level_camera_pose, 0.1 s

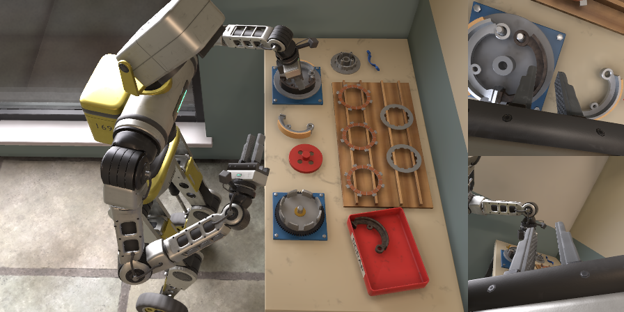R 34 1166 854, 26 -33 91, 67 -62 -41, 27. L 187 1345 1213, 35 93 2, 6 0 -100, 27. Base. Camera 1435, -2 82 57, 100 2 0
R508791464526467591567438459027 L547836553535593502506500400027 B500500500

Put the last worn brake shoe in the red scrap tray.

R508791464526467591566438459027 L547840553
